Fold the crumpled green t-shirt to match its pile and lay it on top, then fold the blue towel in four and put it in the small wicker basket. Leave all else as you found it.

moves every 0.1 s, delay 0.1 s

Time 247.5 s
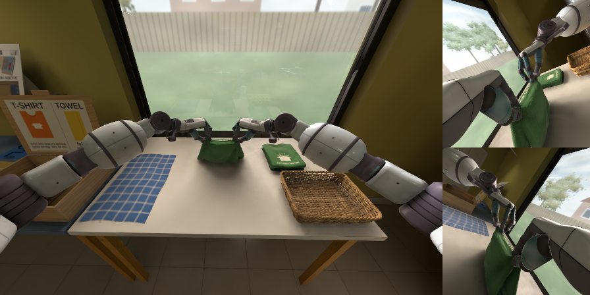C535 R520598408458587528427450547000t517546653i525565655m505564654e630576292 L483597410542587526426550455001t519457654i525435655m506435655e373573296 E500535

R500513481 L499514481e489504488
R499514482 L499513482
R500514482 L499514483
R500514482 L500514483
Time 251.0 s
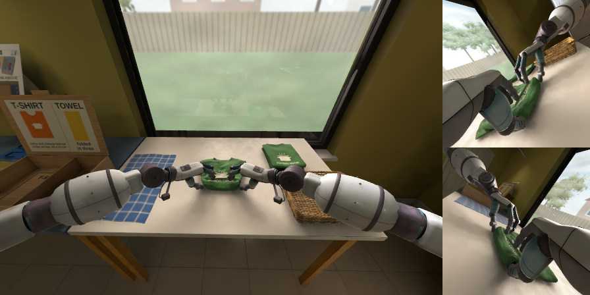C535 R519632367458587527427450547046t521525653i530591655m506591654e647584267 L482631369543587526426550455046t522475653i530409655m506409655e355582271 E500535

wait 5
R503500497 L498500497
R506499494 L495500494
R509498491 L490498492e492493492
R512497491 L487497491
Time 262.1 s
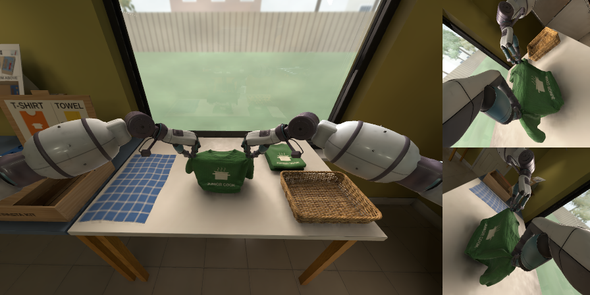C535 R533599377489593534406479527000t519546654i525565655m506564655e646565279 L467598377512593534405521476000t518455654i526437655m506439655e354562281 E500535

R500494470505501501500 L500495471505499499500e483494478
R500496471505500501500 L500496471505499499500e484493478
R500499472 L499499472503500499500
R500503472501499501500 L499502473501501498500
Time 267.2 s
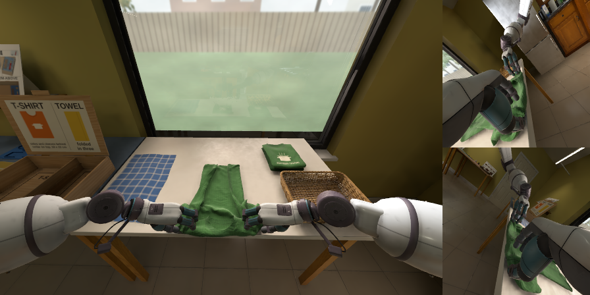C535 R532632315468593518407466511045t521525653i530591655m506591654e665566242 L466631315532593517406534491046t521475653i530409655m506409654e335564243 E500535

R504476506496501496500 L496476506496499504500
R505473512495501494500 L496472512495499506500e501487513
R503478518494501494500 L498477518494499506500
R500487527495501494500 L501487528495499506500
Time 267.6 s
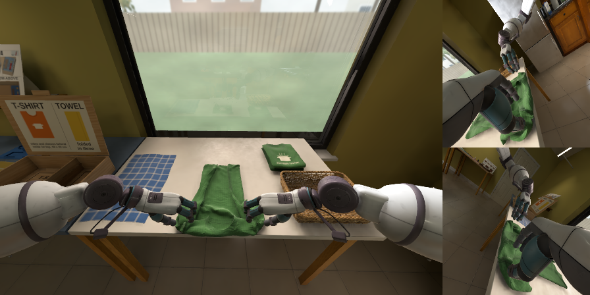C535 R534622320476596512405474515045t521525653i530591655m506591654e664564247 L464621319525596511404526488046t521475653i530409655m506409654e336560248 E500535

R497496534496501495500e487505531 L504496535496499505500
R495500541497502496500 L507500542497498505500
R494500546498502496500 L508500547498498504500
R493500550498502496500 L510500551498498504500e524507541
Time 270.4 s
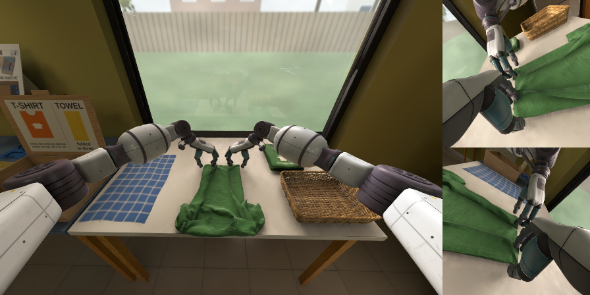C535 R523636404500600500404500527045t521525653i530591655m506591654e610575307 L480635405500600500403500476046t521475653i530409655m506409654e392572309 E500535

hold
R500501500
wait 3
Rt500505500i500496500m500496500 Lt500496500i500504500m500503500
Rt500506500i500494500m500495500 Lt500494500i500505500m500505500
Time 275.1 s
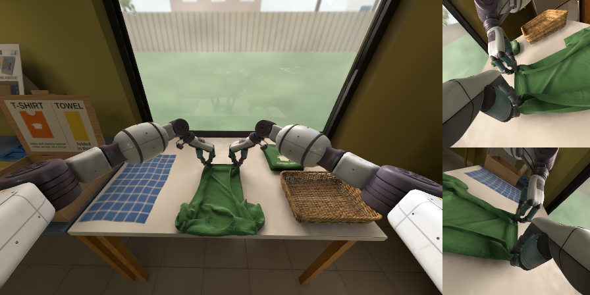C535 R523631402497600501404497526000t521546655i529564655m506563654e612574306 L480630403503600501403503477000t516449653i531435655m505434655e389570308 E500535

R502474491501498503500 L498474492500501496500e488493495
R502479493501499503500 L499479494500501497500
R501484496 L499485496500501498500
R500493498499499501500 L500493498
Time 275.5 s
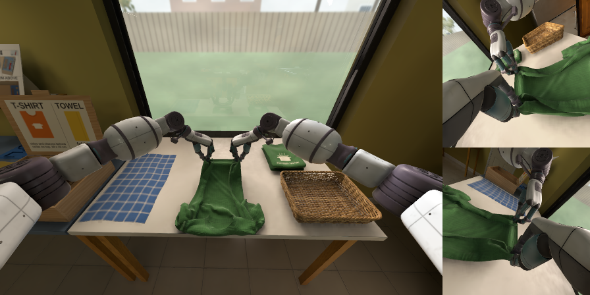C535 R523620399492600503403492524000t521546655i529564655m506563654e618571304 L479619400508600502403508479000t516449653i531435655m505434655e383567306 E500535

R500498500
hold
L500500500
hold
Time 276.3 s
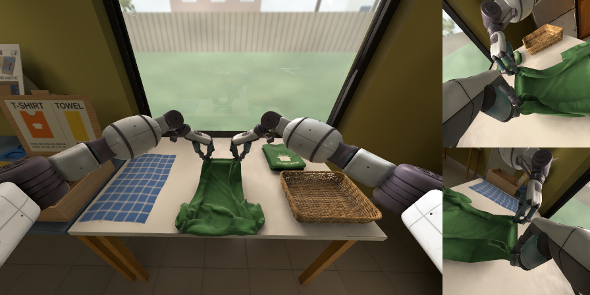C535 R523619399492600502403491524000t521546655i529564655m506563654e618571304 L479618399508600502403508479000t516449653i531435655m505434655e383566306 E500535

R501472487501499502500e513488494 L499472487501501498500
R500465483501499503500e515488493 L499465483501501497500
R500462481501499503500e516488492 L499463481500501496500
R500463481500498504500e514489492 L499465481500501497500
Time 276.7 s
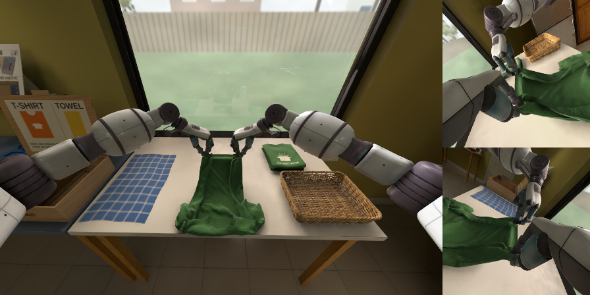C535 R523604392488599504403487522000t521546655i529564655m506563654e625565301 L479604392513599503403513481000t516449653i531435655m505434655e377562303 E500535

R500463481500498504500 L499463482500501497500
R500464480500498503500 L500464481500502496500
R500464480500499503500 L500466480500502496500e487490492
R500464480500499503500 L499465480500502497500e487487492
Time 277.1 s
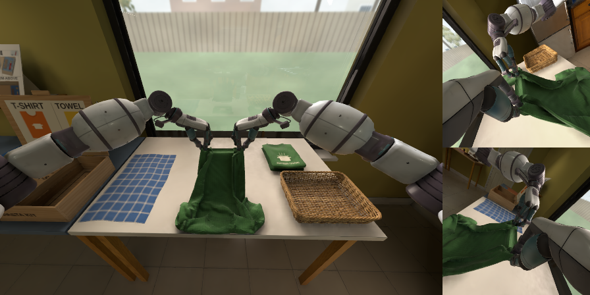C535 R522589383483598504404482520000t521546655i529564655m506562654e630561297 L479588384518598504403518483000t516449653i531435655m505434655e371557299 E500535

R501464479500498503500 L499464480500502497500e488488492
R501464479500498504500 L499464479500501497500e488489491
R500465479500498503500 L499464479500501497500e489491491
R500463478500498503500 L499463479500502496500e490489492
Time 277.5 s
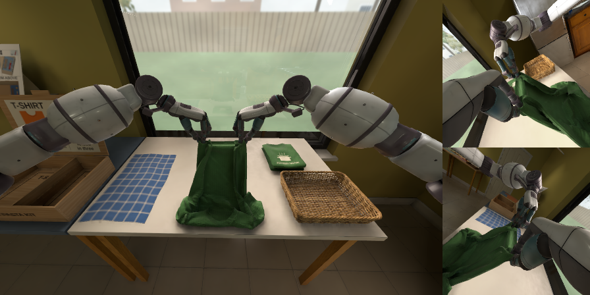C535 R523573374478597505404478518000t521546655i529564655m506562654e635556293 L479572375522598504404522485000t516449653i531435655m505434655e365552295 E500535

R500463478500498503500 L500463479499502496500
R501462478499498503500e509486494 L499462479499502497500
R500462478499499503500 L499461478500502497500
R500462478500499504500 L500462477500502497500
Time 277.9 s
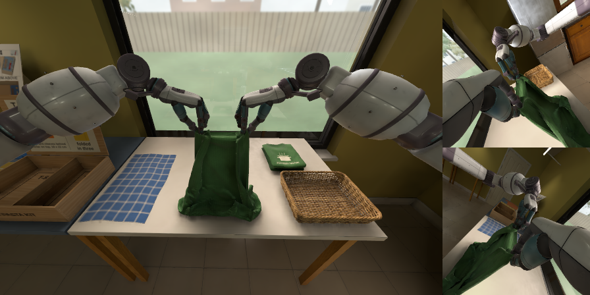C535 R522558366475597504405474515000t521546655i529564655m506562654e638552291 L479558366526597504404526487000t516449653i531435655m505434655e362548292 E500535

R500463477500498504500 L499462478500502497500e492486493
R500464476500498503500 L499463477500502497500e492486492
R500465475500498503500 L499465476500501497500e492489492
R501466475500498503500 L499467475500501496500e493490492
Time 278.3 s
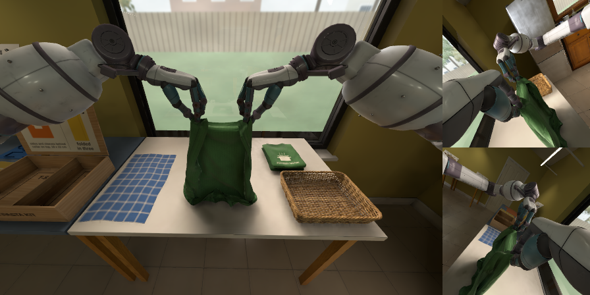C535 R522540354469595505406469513000t521546655i529564655m506562654e642546288 L479540355531595504405531490000t516449653i531435655m505434655e358542289 E500535

R501470474500498503500 L499470474499502497500e493491492
R500469474500498503500 L499469473500502497500
R500476472499498503500 L500474472500502497500
R500478471500498503500 L499477472500502496500
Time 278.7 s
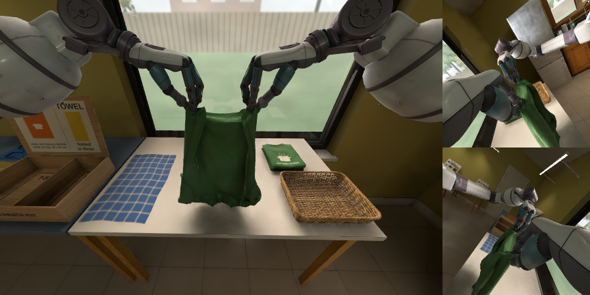C535 R522528343465594504407465510000t521546655i529563655m506562654e645543285 L478528343535594504407535492000t516449653i531435655m505434655e355539285 E500535

R500480469500499504500 L499480470499501496500
R500482467500500504500e512494485 L499482468499501497500e488494485
R500483465500500503500e513494484 L499482465500501497500
R500484463500499503500e512494484 L499484463500500497500
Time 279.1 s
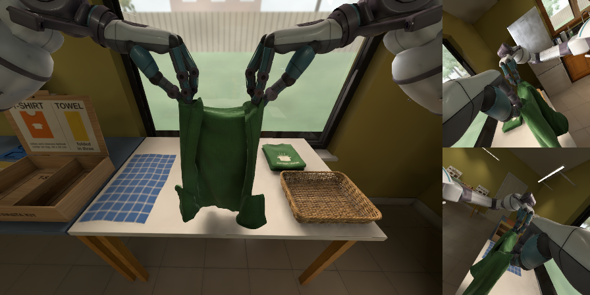C535 R522519329460592505409460510000t521546655i529563655m506562654e650540279 L478519329540592503408540493000t516449653i531435655m505434655e350536278 E500535

R500486461500499503500e513496482 L499485461500500496500
R500487460500500503500e513497481 L499487460500500496500
R500489458499500504500e513497479 L499488459500501497500
R500491459499499504500e512496479 L499490459499501497500
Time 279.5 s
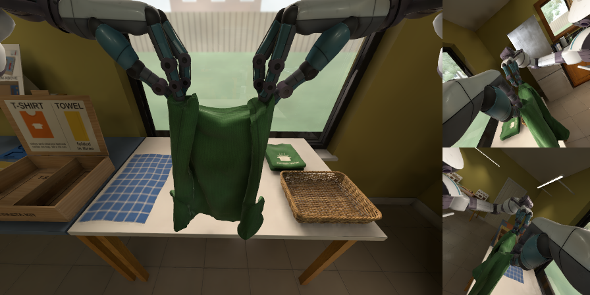C535 R522514314457590506410456509000t521546655i529563655m506562654e654538273 L478514314544590504410544493000t516449653i531435655m505434655e345535272 E500535

R500493466e510496483 L499493465499500497500
R500496475500500502500 L499496475
R500498488 L499498488
hold
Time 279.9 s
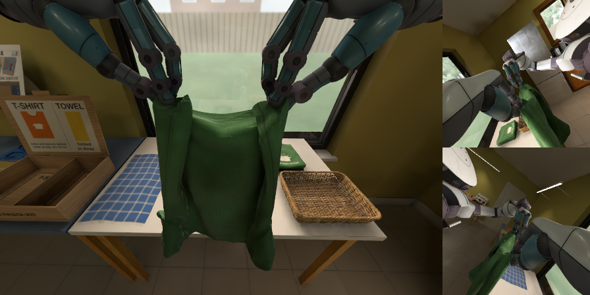C535 R522512300453588506412453509000t521546655i529563655m506562654e659537265 L478511301546589504412546493000t516449653i531435655m505434655e341534264 E500535

R500501502
R500501501499499500500
hold
hold
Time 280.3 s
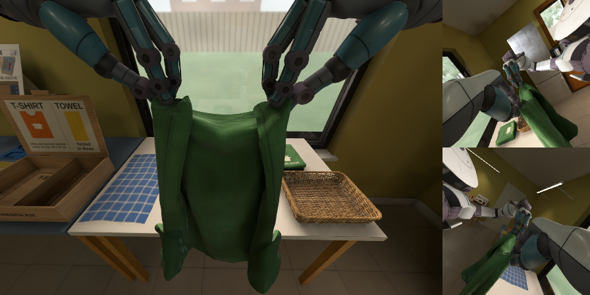C535 R522512300453588505412453509000t521546655i529563655m506562654e659537264 L478511301546589503412546493000t516449653i531435655m505434655e341534263 E500535

hold
hold
R500500501
hold
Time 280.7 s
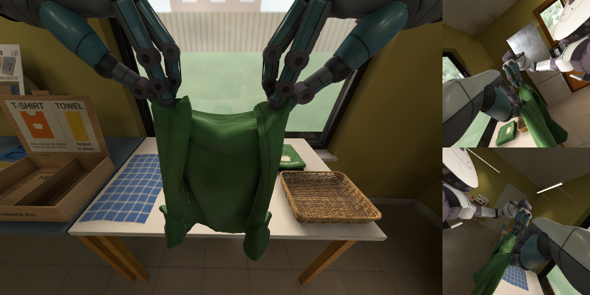C535 R522512300453588505412453509000t521546655i529563655m506562654e659537264 L478511301546589503412546493000t516449653i531435655m505434655e341534263 E500535

hold
hold
hold
hold
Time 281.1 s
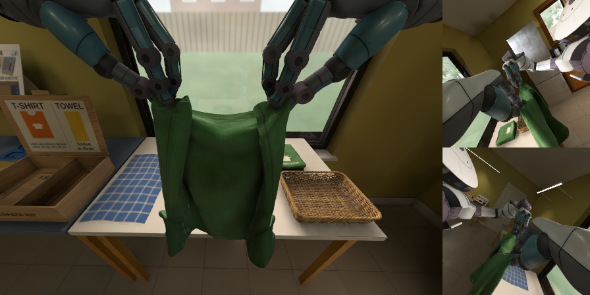C535 R522512300453588505412453509000t521546655i529563655m506562654e659537264 L478511301546589503412546493000t516449653i531435655m505434655e341534263 E500535

hold
hold
hold
hold
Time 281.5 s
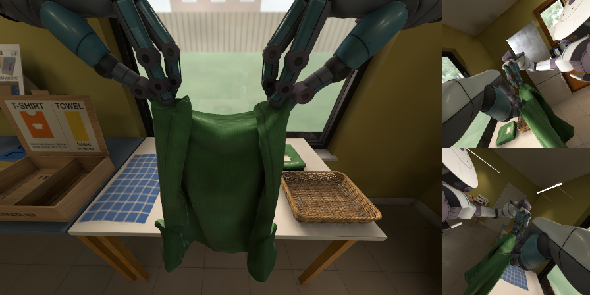C535 R522512300453588505412453509000t521546655i529563655m506562654e659537264 L478511301546589503412546493000t516449653i531435655m505434655e341534263 E500535

hold
hold
hold
hold
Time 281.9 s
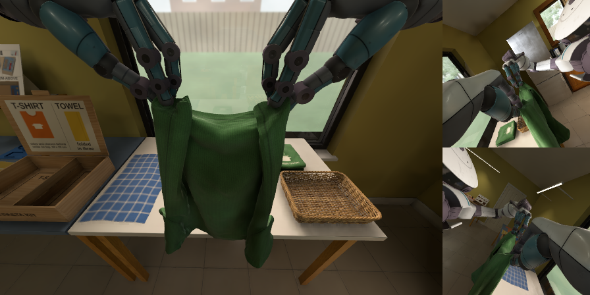C535 R522512300453588505412453509000t521546655i529563655m506562654e659537264 L478511301546589503412546493000t516449653i531435655m505434655e341534263 E500535

hold
hold
hold
hold
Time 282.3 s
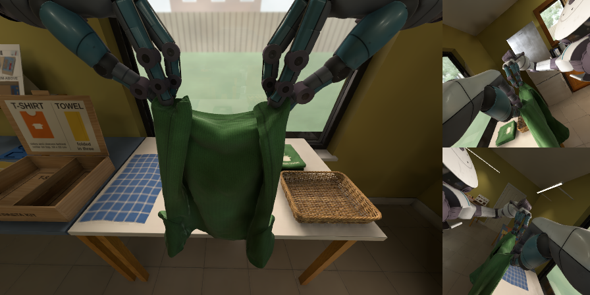C535 R522512300453588505412453509000t521546655i529563655m506562654e659537264 L478511301546589503412546493000t516449653i531435655m505434655e341534263 E500535

hold
hold
hold
hold
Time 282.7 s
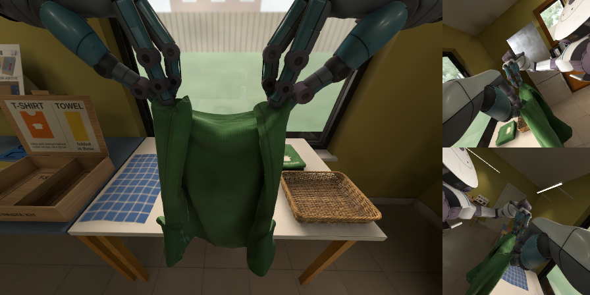C535 R522512300453588505412453509000t521546655i529563655m506562654e659537264 L478511301546589503412546493000t516449653i531435655m505434655e341534263 E500535

hold
hold
hold
hold
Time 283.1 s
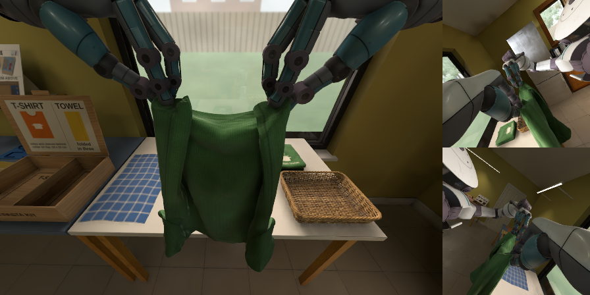C535 R522512300453588505412453509000t521546655i529563655m506562654e659537264 L478511301546589503412546493000t516449653i531435655m505434655e341534263 E500535

hold
hold
hold
hold
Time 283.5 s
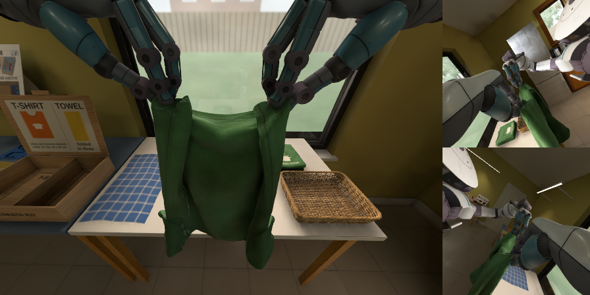C535 R522512300453588505412453509000t521546655i529563655m506562654e659537264 L478511301546589503412546493000t516449653i531435655m505434655e341534263 E500535

hold
hold
hold
hold
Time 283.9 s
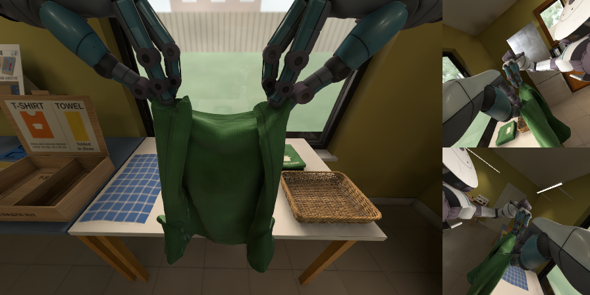C535 R522512300453588505412453509000t521546655i529563655m506562654e659537264 L478511301546589503412546493000t516449653i531435655m505434655e341534263 E500535

hold
hold
hold
hold
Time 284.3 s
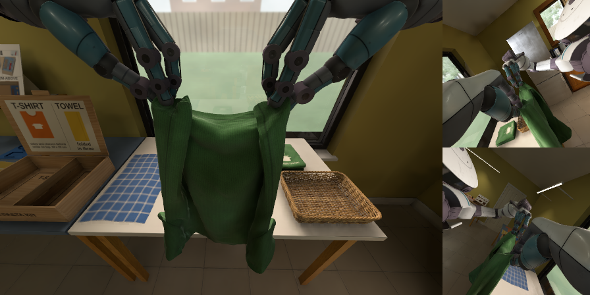C535 R522512300453588505412453509000t521546655i529563655m506562654e659537264 L478511301546589503412546493000t516449653i531435655m505434655e341534263 E500535

hold
hold
hold
hold
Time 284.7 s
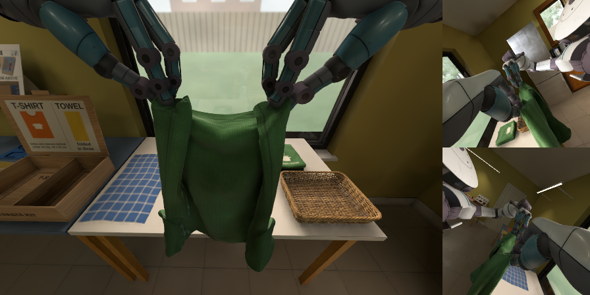C535 R522512300453588505412453509000t521546655i529563655m506562654e659537264 L478511301546589503412546493000t516449653i531435655m505434655e341534263 E500535

hold
hold
hold
hold
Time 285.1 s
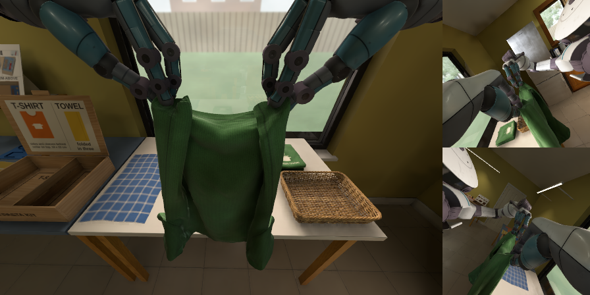C535 R522512300453588505412453509000t521546655i529563655m506562654e659537264 L478511301546589503412546493000t516449653i531435655m505434655e341534263 E500535

hold
hold
hold
hold
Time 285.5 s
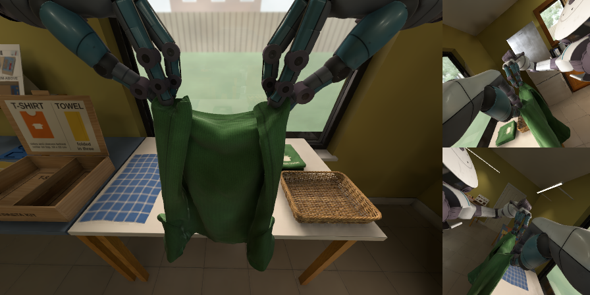C535 R522512300453588505412453509000t521546655i529563655m506562654e659537264 L478511301546589503412546493000t516449653i531435655m505434655e341534263 E500535

hold
hold
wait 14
R500507500 L500507499
R500516500 L500516499
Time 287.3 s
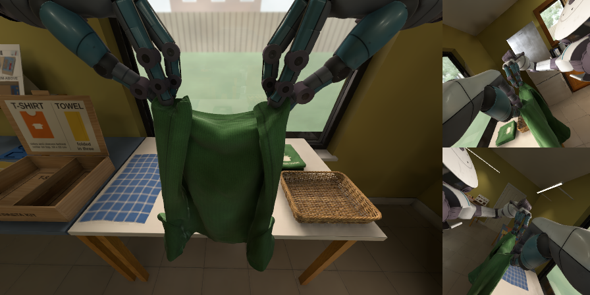C535 R522512300453588505412453509000t521546655i529563655m506562654e659538264 L478511301546589503412546493000t516449653i531435655m505434655e340534263 E500535

R500526499 L500526500500500499500
R500532499 L500532500
R500535499e508510483 L499535499
R501535500e508508482 L499535499e493509484
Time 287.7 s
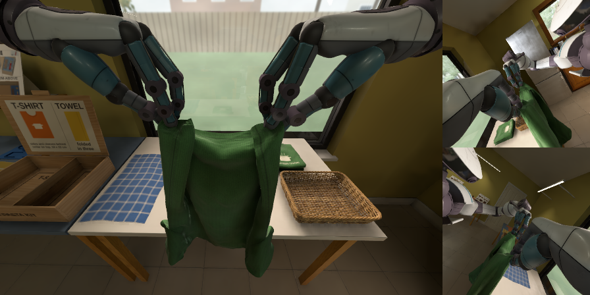C535 R522524300453588505412453509000t521546655i529563655m506562654e662542258 L478523301547588503412547493000t516449653i531435655m505434655e338540257 E500535

R501534500 L500535499e494507485
R500535499 L500535499
R500535500 L500536500
R500535500 L499536500
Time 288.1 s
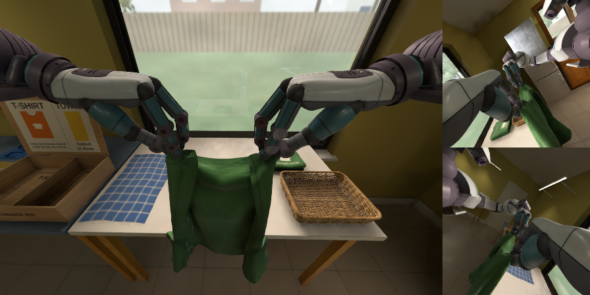C535 R522537300453588505412453509000t521546655i529563655m506562654e664545253 L478537300547588503412547493000t516449653i531435655m505434655e336543252 E500535

R501535500 L499535501
R500535500 L500535500
R500535500 L500535500e498504491
R500535501 L500535500
